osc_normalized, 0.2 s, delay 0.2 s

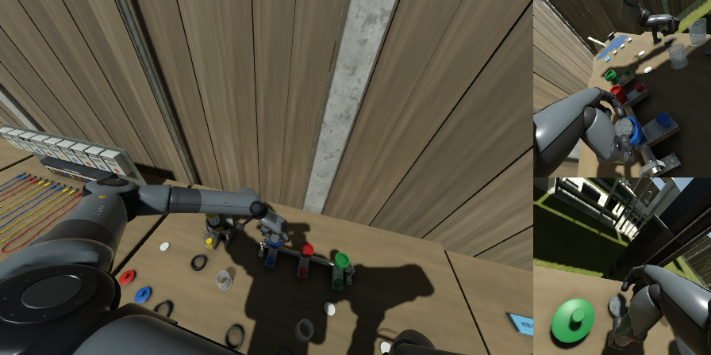R 148 -249 19, -1 1 -100, -84 54 2, 30, tips 17 15 108, 27 78 109, 6 44 75, -13 40 67. L 478 93 111, -1 -4 -100, -3 100 -4, 18, tips 17 -22 108, 26 -69 110, 6 -44 69, -13 -41 61. Base. Camera 129 24 776, 70 21 -68, 29 -96 0

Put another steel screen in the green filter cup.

[0.000, 0.000, 0.000, 0.000, 0.000, 0.000, 0.38, 0.000, 0.000, 0.000, 0.000, 0.000, 0.000, 0.000, 0.000, 0.000, 0.000, 0.000, 0.000, 0.003, -0.001, -0.021, 0.000, 0.000, 0.000, 0.94, 0.000, 0.000, 0.000, 0.000, 0.000, 0.000, 0.000, 0.000, 0.000, 0.000, 0.000, 0.000, 0.000, 0.000, 0.000]
